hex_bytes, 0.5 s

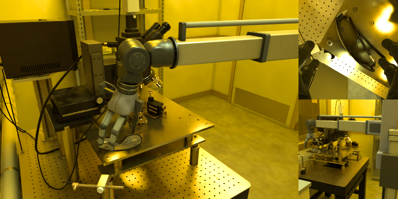R -97 353 593, -23 97 11, 42 0 91, 109, tips 18 -63 147, 18 62 147, -18 62 147, -18 -62 147. Camera 1406, 0 38 92, 100 1 0

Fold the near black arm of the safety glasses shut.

6687F76197DFB8B7FA1FF800800800800800800800800800800800800
